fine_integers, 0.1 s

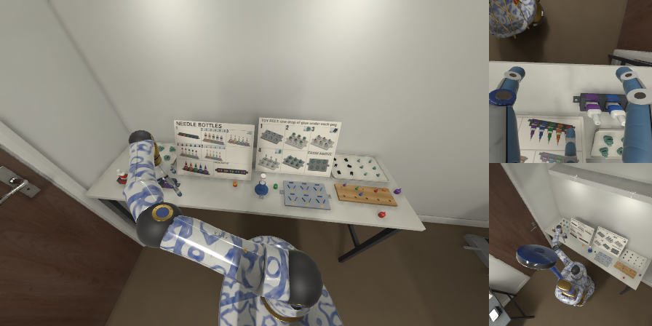R 511 390 903, -1 0 -100, 72 70 -1, 142, tips 0 -82 147, 71 41 146, -70 41 147. Base. Camera 18 134 1508, 67 -14 -73, -20 -98 0
51095,38960,90346,-12136,-28819,55,14210,0,-8177,14692,7062,4068,14647,-7049,4093,14653,0,0,0

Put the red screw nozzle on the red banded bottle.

51118,39023,90296,-12134,-28816,79,14210,0,-8150,14662,7096,4064,14647,-7077,4121,14639,-730,-789,1
